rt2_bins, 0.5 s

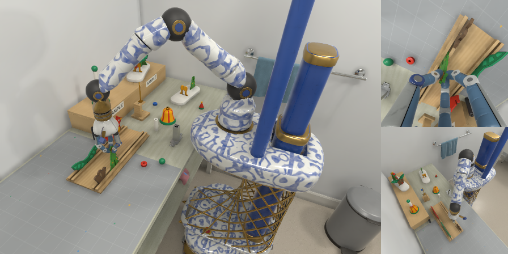R 470 299 106, -3 0 -100, 100 0 -3, 4, tips 0 -11 148, 7 6 147, -7 6 148. Base. Camera -36 857 766, 25 -75 -61, -93 -36 6

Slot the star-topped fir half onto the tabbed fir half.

0 126 104 187 127 129 145 255 128 128 128 128 128 128 128 128 128 128 128 128
